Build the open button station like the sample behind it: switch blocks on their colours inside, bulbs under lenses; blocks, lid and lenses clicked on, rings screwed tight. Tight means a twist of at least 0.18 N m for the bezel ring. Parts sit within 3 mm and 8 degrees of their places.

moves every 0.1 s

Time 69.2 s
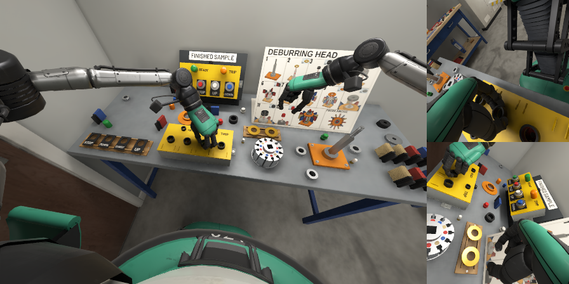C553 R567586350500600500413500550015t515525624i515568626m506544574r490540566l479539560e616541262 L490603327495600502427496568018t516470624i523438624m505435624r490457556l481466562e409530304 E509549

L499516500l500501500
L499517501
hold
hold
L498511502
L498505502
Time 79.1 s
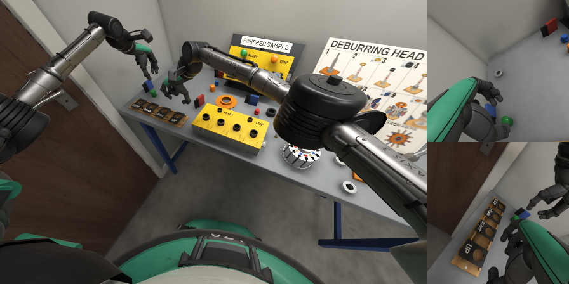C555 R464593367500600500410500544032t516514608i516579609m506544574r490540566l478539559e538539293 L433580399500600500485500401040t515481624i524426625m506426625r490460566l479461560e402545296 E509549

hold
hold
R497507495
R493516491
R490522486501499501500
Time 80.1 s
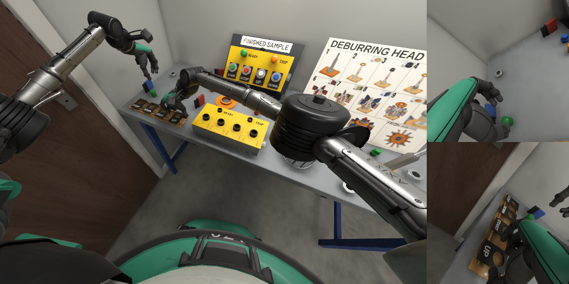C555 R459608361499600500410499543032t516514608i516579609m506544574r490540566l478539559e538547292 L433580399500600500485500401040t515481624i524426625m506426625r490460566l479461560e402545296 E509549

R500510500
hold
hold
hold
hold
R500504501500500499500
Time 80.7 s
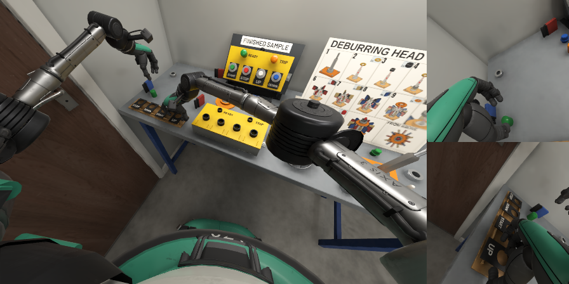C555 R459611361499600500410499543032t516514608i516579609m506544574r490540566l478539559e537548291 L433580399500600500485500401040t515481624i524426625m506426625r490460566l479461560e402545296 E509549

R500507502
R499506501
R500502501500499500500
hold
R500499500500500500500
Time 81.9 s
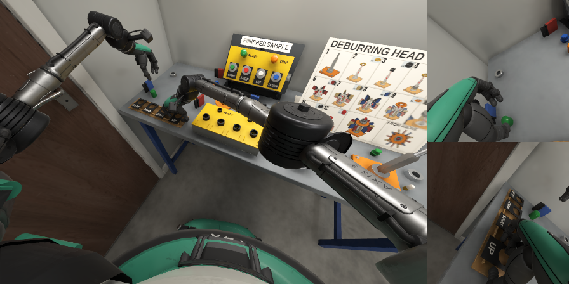C555 R459613362500600500410500543032t516514608i516579609m506544574r490540566l478539559e533549290 L433580399500600500485500401040t515481624i524426625m506426625r490460566l479461560e402545296 E509549

R500500500
hold
hold
Rt501505498i501495498
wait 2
Rt500504499i500495500
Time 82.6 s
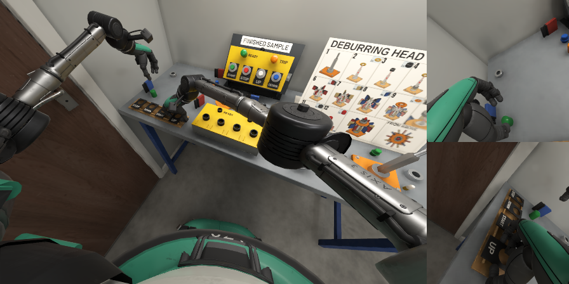C555 R459613362500600500410500543026t516518607i516575607m506544574r490540566l478539559e533549290 L433580399500600500485500401040t515481624i524426625m506426625r490460566l479461560e402545296 E509549

Rt500502500i500498500
Rt500504499i501496499m500500497r500500497l501500498
R500493500t500504499
R500483500t500505499i501495499m500500497r500500497l501500497
R507472506i500495499m500500497r500500497l501500497
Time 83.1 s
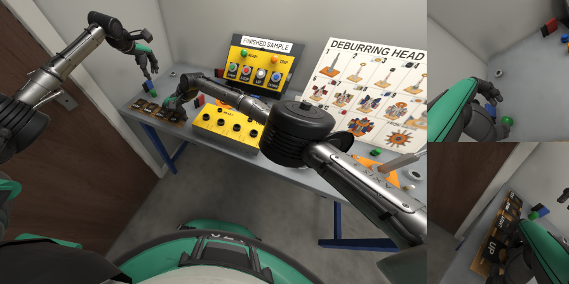C555 R459611362500600500410500543024t516519606i517574608m506544571r490540563l479539557e534548291 L433580399500600500485500401040t515481624i524426625m506426625r490460566l479461560e402545296 E509549

R518466515m500500497r500500497
R532464518m500500497r500500497l500500498e523482509
R544467511m500500497r500500497l500500498e546485511
R552472498e566489509
R555479485m500500497r500501497l500501498e574494502
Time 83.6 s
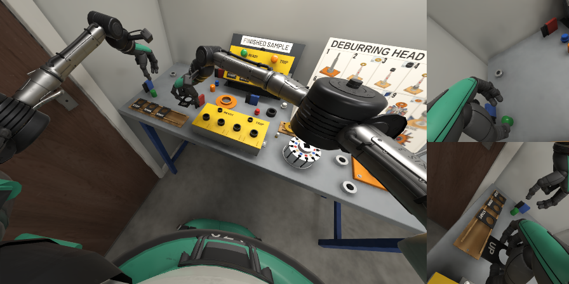C555 R475595367500600501410500543024t516520607i516574608m506544567r490540559l479539554e552541295 L433580399500600500485500401040t515481624i524426625m506426625r490460566l479461560e402545296 E509549

R555485475e575496493
R553491467m500500497l500501498e571497486
R550494463
R548496460499500500500t501504499m500501498r499501499l500501499
R546500459
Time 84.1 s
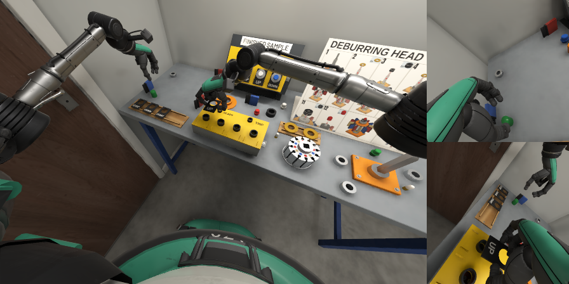C555 R501590352500600501410500543024t516520607i516574608m506544563r490541557l479541551e586539288 L433580399500600500485500401040t515481624i524426625m506426625r490460566l479461560e402545296 E509549

R545502458
R539507461499500500500i501495498r500502499e543499469
R532512467
R521517478
R510520489
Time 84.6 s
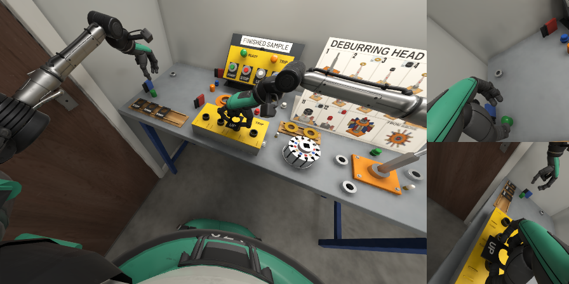C555 R518594334500600501410499544025t517519607i517574607m506545563r490543556l478541551e606540273 L433580399500600500485500401040t515481624i524426625m506426625r490460566l479461560e401545296 E509549

R502516497
hold
hold
hold
hold
hold
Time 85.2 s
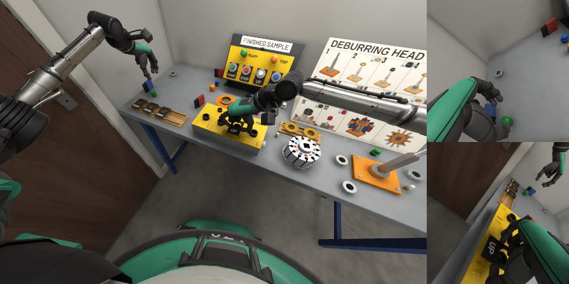C555 R519598333500600500410500544025t517519607i517574607m506545563r490543556l478541551e607542273 L433580399500600500485500401040t515481624i524426625m506426625r490460566l479461560e402545296 E509549

R501504501500500503500
R502507502500499506500
hold
hold
hold
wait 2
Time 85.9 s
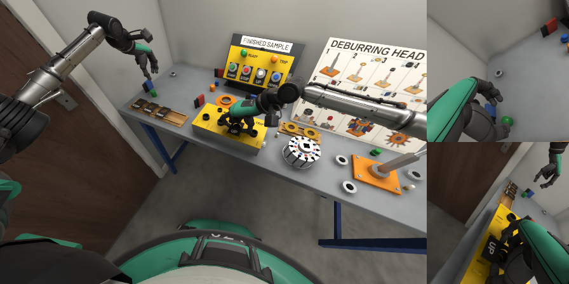C555 R519600334494600500410495543025t517519607i517574607m506545563r490543556l478541551e607544271 L433580399500600500485500401040t515481624i524426625m506426625r490460566l479461560e402545296 E509549

R500501500499500501500
R500502500499500502500
R499504500
R500505500
R500507499
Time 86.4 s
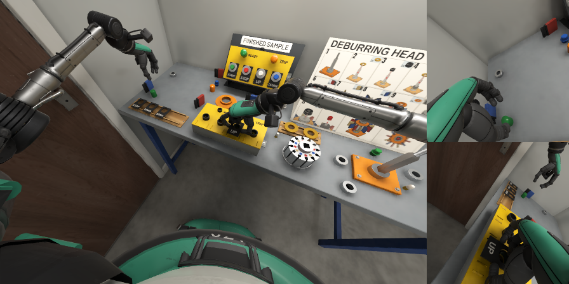C555 R519600334493600499410494543025t517519607i517574607m506545563r490543556l478541551e607544271 L433580399500600500485500401040t515481624i524426625m506426625r490460566l479461560e402545296 E509549

R500509499
R501510500
R502508501
hold
hold
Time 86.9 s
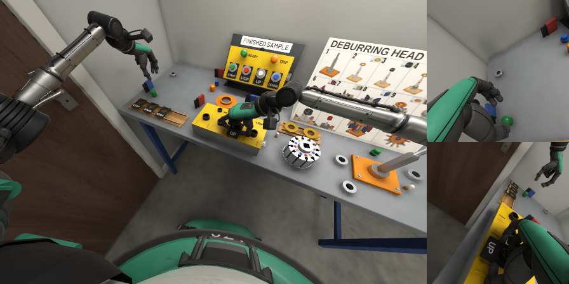C555 R519602334493600499410494543024t519520606i517574607m506545563r490543556l478541551e607545271 L433580399500600500485500401040t515481624i524426625m506426625r490460566l479461560e402545296 E509549

Rt497504500
hold
hold
R501502501
R501499501
R501498501
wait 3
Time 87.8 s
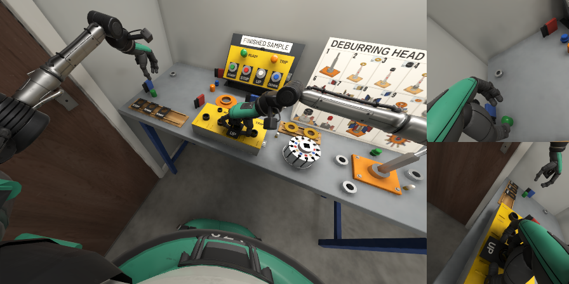C555 R519602334493600499410494543024t518520607i517574607m506545563r490543556l478541551e607545271 L433580399500600500485500401040t515481624i524426625m506426625r490460566l479461560e402545296 E509549

R502499502500496500500
R503499503500493500500
R503499503500494500500
R503499503t494504499
hold
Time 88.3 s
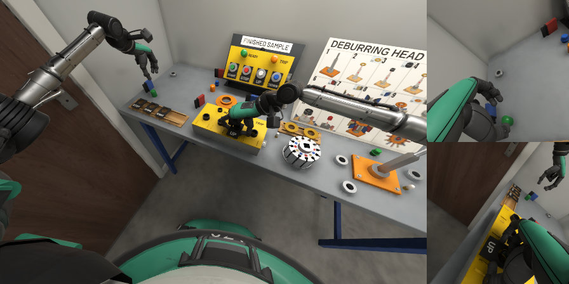C555 R519602334492600498408494538024t521520607i517574607m506545563r490543556l478541551e607546271 L433580399500600500485500401040t515481624i524426625m506426625r490460566l479461560e402545296 E509549

hold
R501499501t497502500i501497500
R500499499501500499500t500499500i500499500
R500499499504502497500i500501500
R499499498507504494500t500498500i500501500e502490501
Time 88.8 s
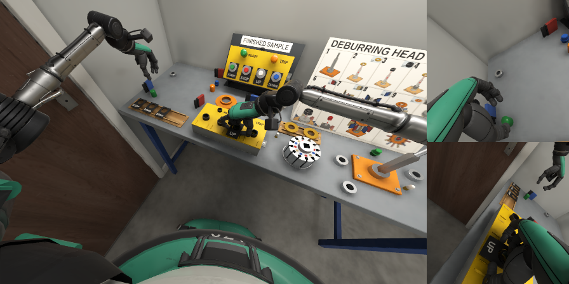C555 R519602333495600502409495540026t521519607i516576608m506545563r490543556l478541551e607545271 L433580399500600500485500401040t515481624i524426625m506426625r490460566l479461560e402545296 E509549

R499499497508505492500t498498500i500502499
R498498496509505492500t500497500i500502500
R498498497509505492500t500496501i499504502
R498499497509505492500t499496502i499502502m500499503r500499502l500499502
R499499499506504495500t497498501m500499507r500497503l500499504
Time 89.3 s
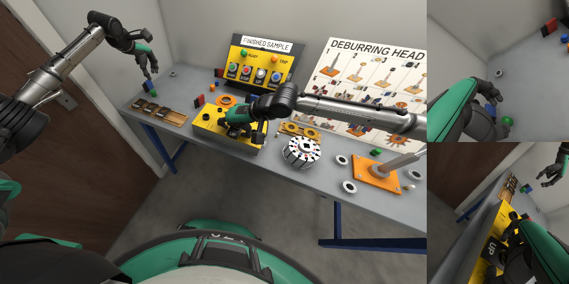C555 R519601333510598517412501548032t520514608i516579609m506544564r490542557l478541552e607541272 L433580399500600500485500401040t515481624i524426625m506426625r490460566l479461560e402545296 E509549

R499499499503502498500t497499501m500499509r500498506l500499503
Rt497500500m500499507r500499504l501499505
Rm500500505l501499504
Rr500500502l501499504
Rt500505498i501496498r500500505l500500503
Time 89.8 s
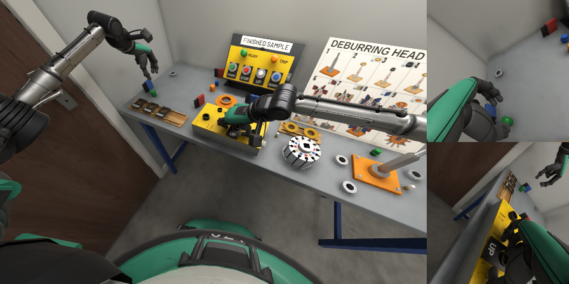C555 R518601333510598518413500549032t516514608i516579609m506543573r490541562l479539558e607542272 L433580399500600500485500401040t515481624i524426625m506426625r490460566l479461560e402545296 E509549

Rm500500501
Rr500500503
Rt500505499i500495500
hold
Rt500499500i500498500
Rt500501499r500500499l501500499
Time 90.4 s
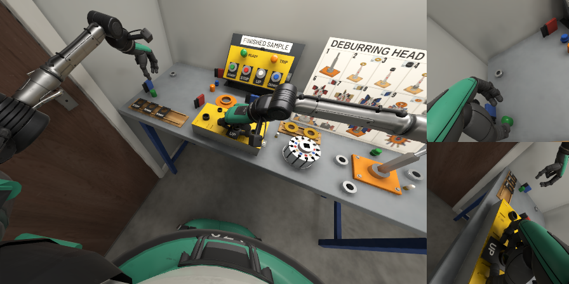C555 R518601333510598518413500549024t516519606i516574608m506543574r490541566l478539560e607541272 L433580399500600500485500401040t515481624i524426625m506426625r490460566l479461560e402545296 E509549

Rt501504499i501496498m500500497r500500497l501500497
hold
Rt501505499m500500497r500500497
R500500500t500505499m500500497r500500497l501500498
Rm500500497l501500498
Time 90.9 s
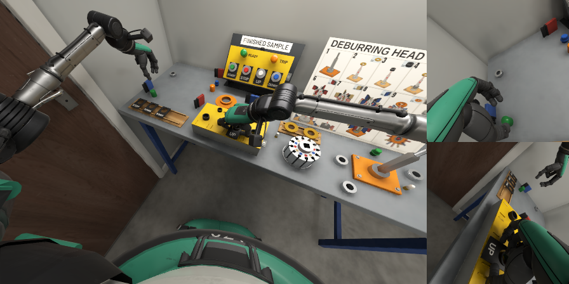C555 R519601333510598518413500548024t516520606i517574607m506543570r490540562l479539556e607541272 L433580399500600500485500401040t515481624i524426625m506426625r490460566l479461560e402545296 E509549

Ri500495499m500500497r500500497l500500498
R500500500500499500500m500500497r500500497l500500498
R501500501498497499500
R502499503496495499500m500500497r500501497l500501498
R502499504495495500500
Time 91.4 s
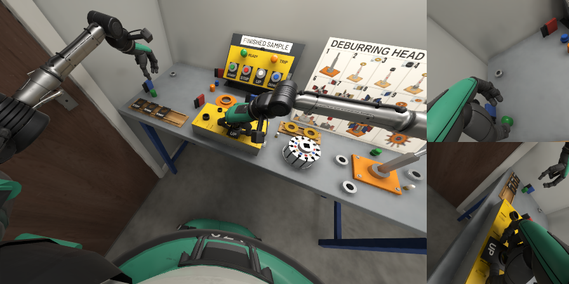C555 R519601333511598515410503544024t516520607i516574607m506543566r490541558l479540553e607541272 L433580399500600500485500401040t515481624i524426625m506426625r490460566l479461560e402545296 E509549

R501499503495498502500m500500497l500501498
hold
R501499501m500501498r499501499l500501499
hold
hold
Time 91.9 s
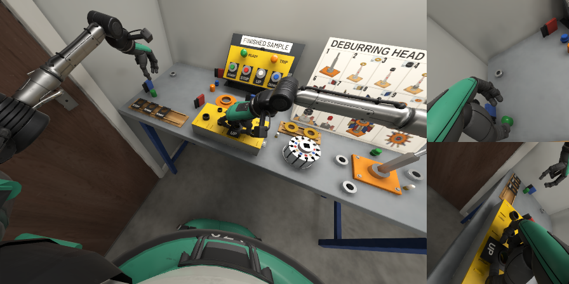C555 R519600334509599512410503544024t517520607i516573607m506544563r490542557l478541552e606541273 L433580399500600500485500401040t515481624i524426625m506426625r490460566l479461560e402545296 E509549

R500501501496500501500m500501500r500501499l500501499
R500502501493500503500
R500503501491500504500
R500504501492500504500
R500504500493499503500e497500502
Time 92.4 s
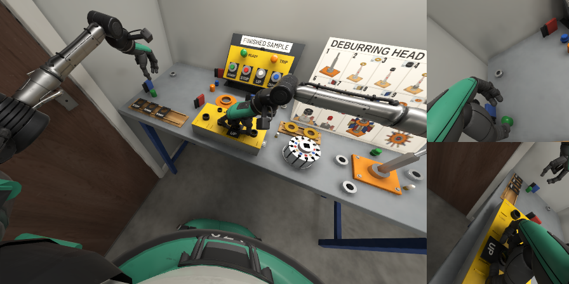C555 R519602334504600500410503543025t517519607i516573607m506545563r490543556l478542551e605542274 L433580399500600500485500401040t515481624i524426625m506426625r490460566l479461560e402545296 E509549

R500503500494499503500
hold
hold
hold
hold
Lt500500501
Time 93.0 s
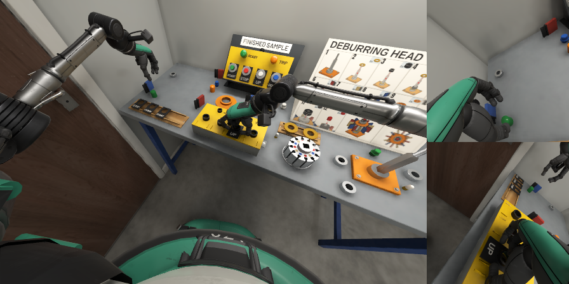C555 R519602334502600496410504543025t517519607i517573607m506545563r490543556l478542551e605542275 L433580399500600500485500401040t515481624i524426625m506426625r490460566l479461560e402545296 E509549

Lt499503501i499495501m500504498
Lt500513502i497485502m499517488
Lt500523501i495475501m499529468
Lt500527499i494474498m500525458
Lt500520497i494483496m501513463
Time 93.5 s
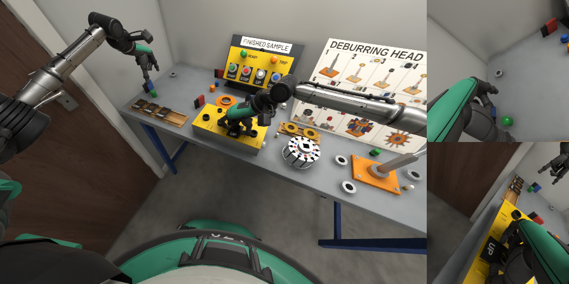C555 R519602334502600496410504543025t517519607i517573607m506545563r490543556l478542551e605542275 L433580399500600500485500401063t515505625i518399625m505456588r490460566l479461560e402545296 E509549

hold
hold
Lm500500497
Rt499504499i501497499 L501500499500499500500t500498501i499503501m500500499
Rt499501500i500499500 L503500489500493500500t500492502i500508501
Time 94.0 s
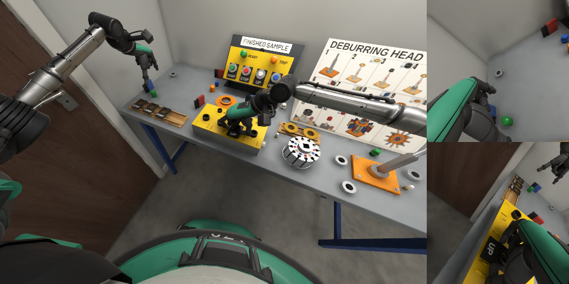C555 R519602334502600496410504543025t517519607i517573607m506545563r490543556l478542551e605542275 L433580399500600500486500401069t515512623i515399625m506456574r490460566l479461560e402545296 E509549

Rt500499500i500501500 L506500478500486500500t500489501i500512500
Rt499499500 L508503465500474500500t500487501i500510498
Rt499498500i500503500 L511506458500464500500t500490500i500509491
Rt498497501i499503500 L512512456500457500500i500511484
R501500500t499495503i499504500 L512517459500454500500t500499497i500505492
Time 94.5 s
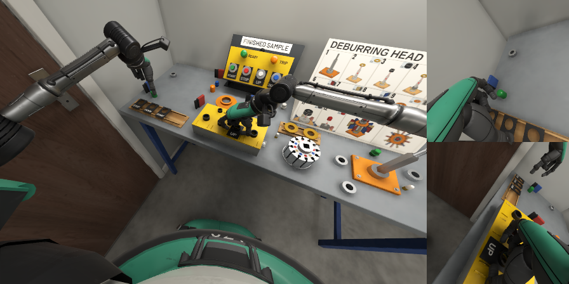C555 R519603334502600496410504543027t517518607i516576607m506545563r490543556l478542551e605542275 L438583381500600501539501408044t515496625i515419614m506456574r490460566l479461560e395548290 E509549

R502490500t499494503 L510526465500453500500t500496493i500503492e514513509
R504478500t499494503 L508533471499455501500t501490486i501501496e520516512
R513463502500501501500t499497501i500501502m500500501r500500501l500499501 L506538480499461501500t501487490i500504499e524519512
R523456504t500501499i500501502m500499505r500500503l500498503 L504538487499468500500t501480499i502515495m500500497r500500498l500499498e524519510
R540461506501501500500t500502498m500500506r500499503l501498505 L502533494499480500500t499502500i500500499m500500499r500501500l500499500
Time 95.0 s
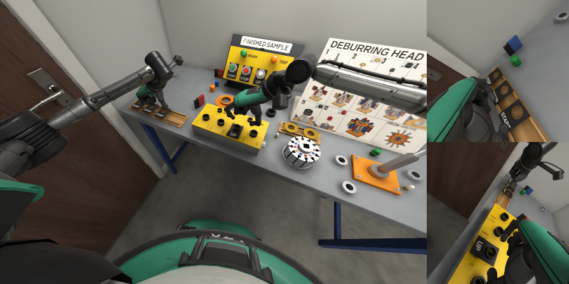C555 R525588335501600496410503544033t516513610i516579609m506544566r490542557l478541553e608537272 L441600369500600500588500452022t516479616i516428609m506456573r490460565l479461559e404556294 E509549

R551471507501501500500m500500506r500498507l501499503 L501524497499490500500t500501496i500498500m500500501r500500501
R560481509501502500500t499501499m500500506r500499504l501499505 L500512500t500507492i499492501m500500502r500500501l500500501
R562487509501502500500m500499505e519495474 Lm500500501
R564493509501502500500m500499504r500500502l500499504e517496474 L500500500t500502497
R563495510501502500500r500500502l500500502e513497478 Li500499500
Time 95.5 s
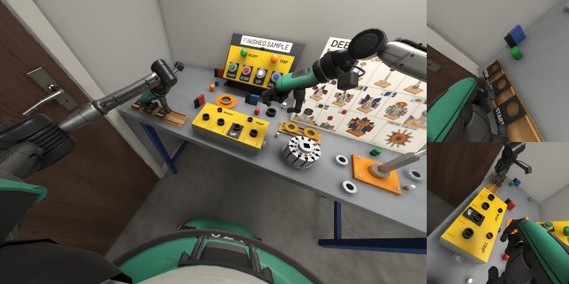C555 R555580339501600499412501547031t516515609i516579609m506544574r490541563l478539559e618534259 L441605369500600500590500457031t516485608i516421609m506456574r490460566l478461560e406558294 E509549

R563498510501502500500r500500502e510499481
R561499509501502500500r500500502e507500486
R554500508e505500490
R546500507500501500500
R534500506500501500500
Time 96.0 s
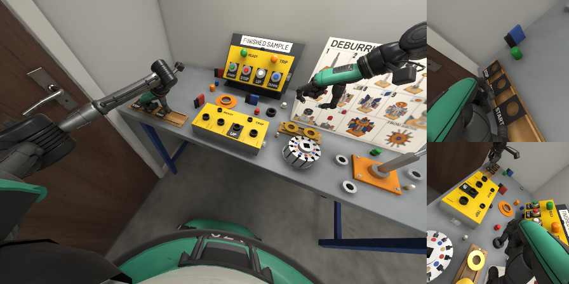C555 R582580343500600500413500549031t516515609i516579609m506544574r490541565l478539559e621534253 L441605369500600500590500456032t516486608i516421609m506456574r490460566l478461560e406558294 E509549

R524499504
R512499502
hold
hold
hold
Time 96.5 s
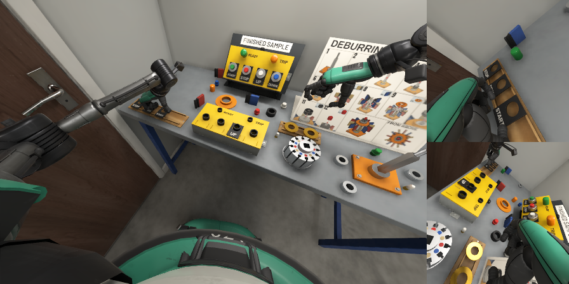C555 R587579344500600500413500549031t516515609i516579609m506544574r490541565l478539559e621534253 L441605369500600500590500456032t516486608i516421609m506456574r490460566l478461560e406558294 E509549

L501507501500500501500
L501514502
L501517502
R500500500 L500514501501500500500
L501508500
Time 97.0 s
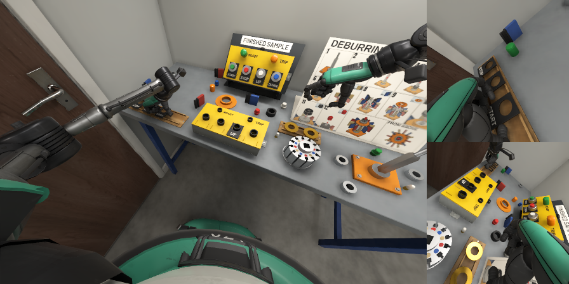C555 R587580344500600500413500549031t516515609i516579609m506544574r490541565l478539559e621534253 L441611370500600500590500456032t516486608i516421609m506456574r490460566l478461560e408560294 E509549

hold
L500500500
hold
hold
Lt500495498i500505498
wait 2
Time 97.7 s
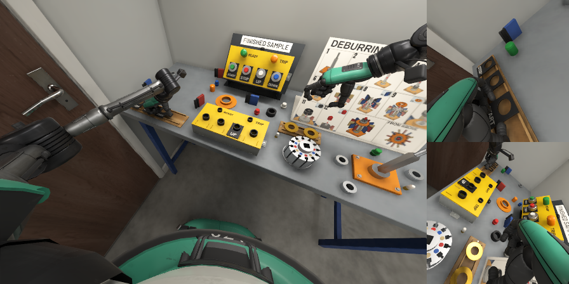C555 R587580344500600500413500549031t516515609i516579609m506544574r490541565l478539559e621534253 L441611370500600500590501456026t516482607i516425607m506456574r490460566l478461560e408561294 E509549

Lt501495500i501505500
hold
Lt500500499i500501500
Lt500498499i500503499m500500498r500500498l501500498
Lm500500497r500500497
L500494500t500496500i501504499m500500497l501500497
L501482502m500500497r500500497
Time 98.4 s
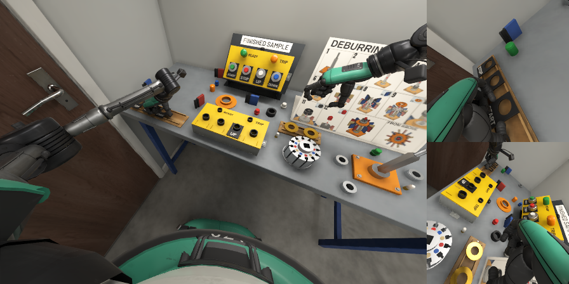C555 R587580344500600500413500549031t516515609i516579609m506544574r490541565l478539559e621534253 L441611370500600500590501456024t516480606i516426608m506456572r490460564l479460558e407560294 E509549

L511471509t500496499m500500497r500500497l500500498
L527467520t500495499i500505499m500500497l500500498
L543469518m500500497r500500497l500500498e538488526
L554474504e539491522
L559481485t501494498m500500497r500499497l501499498e532493515
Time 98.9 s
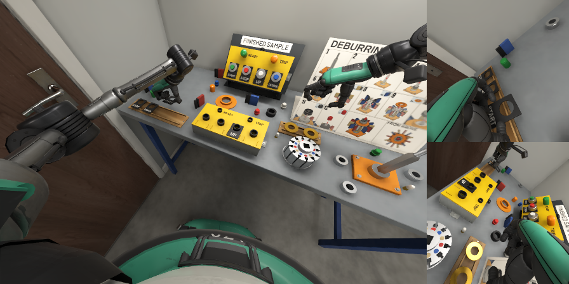C555 R587580344500600500413500549031t516515609i516579609m506544574r490541565l478539559e621534253 L456597375500600500590500456024t516480607i516427608m506456567r490460560l479460555e420556302 E509549

L559487470e521481515
L554492461m500500497r500499498l500499498e512465516
L549495455e511459515
L543498455499500499500e515464512
L537499458i501506498m500499498r499499499l500499499e515473508
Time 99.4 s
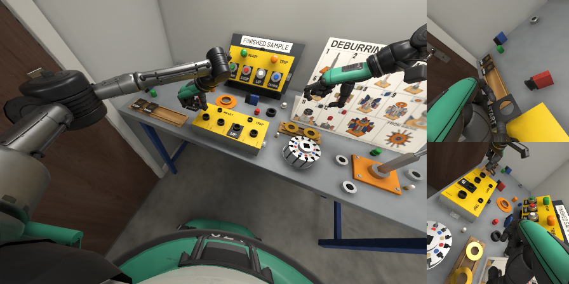C555 R587580344500600500413500549031t516515609i516579609m506544574r490541565l478539559e621534253 L482592357499600501590501456024t517480606i516426608m506456564r490459557l478459552e429542309 E509549

L527503468e515481506
L516509480e511488504
L507511491t499495499r500499499l500500499e506493502
hold
hold
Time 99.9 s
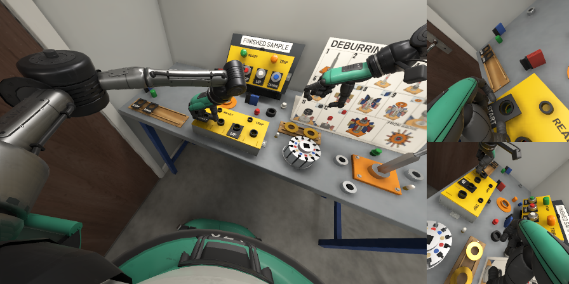C555 R587580344500600500413500549031t516515609i516579609m506544574r490541565l478539559e621534253 L490596347500600500590500456024t516480607i516426608m506455562r490458556l478458551e433536311 E509549

hold
L500499499
L499499499502500499500e498492500
L498501498512501494500e486489498
L497502497522502490500
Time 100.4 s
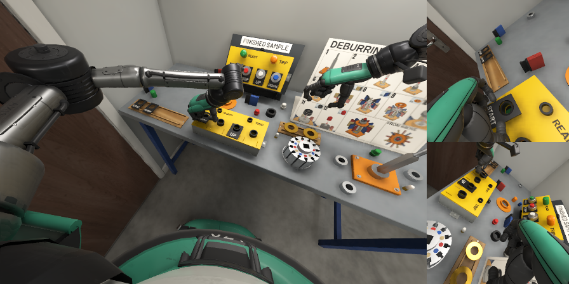C555 R587580344500600500413500549031t516515609i516579609m506544574r490541565l478539559e621534253 L490596347505599510590500456024t516480607i516426608m506455562r490458556l478458551e431534311 E509549

L497503496518502491500
hold
L500500500502500499500
hold
hold
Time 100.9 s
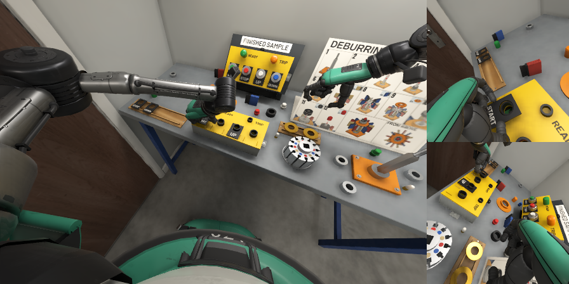C555 R587580344500600500413500549031t516515609i516579609m506544574r490541565l478539559e621534253 L490597347511597523589501455024t516480607i516426608m506455562r490458556l478458551e426534310 E509549

L500499500
L500498500499500499500
hold
hold
hold
L500502500
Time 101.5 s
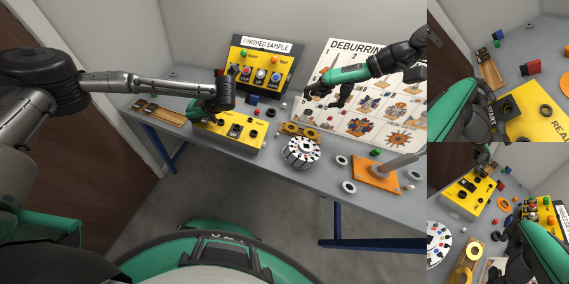C555 R587580344500600500413500549031t516515609i516579609m506544574r490541565l478539559e621534253 L490596347511597522589500455024t516480607i516426608m506455562r490458556l478458551e426534310 E509549

L500505500500499500500
L500506499
L500506499
L500506500
L500506500
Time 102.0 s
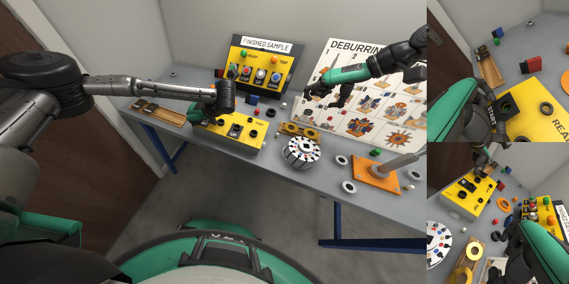C555 R587580344500600500413500549031t516515609i516579609m506544574r490541565l478539559e621534253 L490599347511597522589500455024t516480607i516426608m506455562r490458556l478458551e427536310 E509549

hold
hold
L500500500
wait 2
Lt500497500i500503499
Lt499500500i500501500
